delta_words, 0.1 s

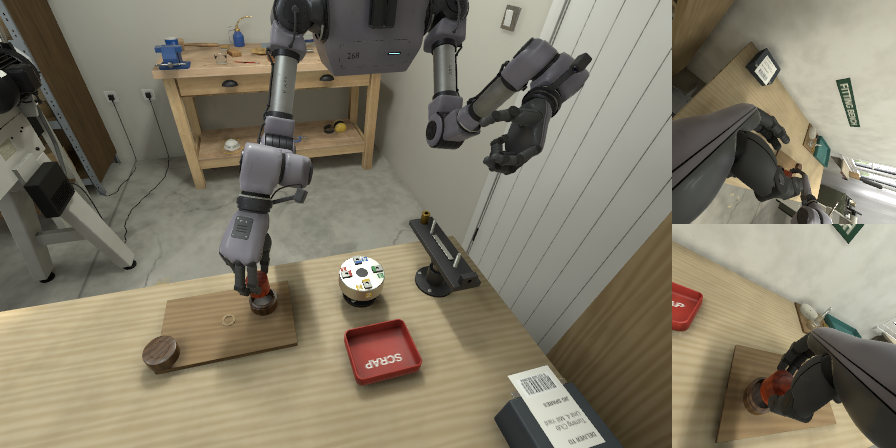R -143 504 422, 1 100 -1, -23 -1 -97, 35, tips 15 22 124, 23 71 125, 5 73 126, -12 43 55, -28 41 50. L 273 251 523, -96 -1 -29, -20 -70 68, 50, tips 15 -14 124, 23 -79 125, 5 -79 126, -11 -40 66, -27 -38 59. Base. Camera 600, 1 65 76, 100 -2 0

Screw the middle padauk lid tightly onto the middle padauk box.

R right 0 tipaway 0 close 15t501520495i500491498m499488496r500500500l500500500 L near 1 tipaway 13 tipleft 3 open 1t500501500i500500500m500500500r500500500l500500500 B500500500
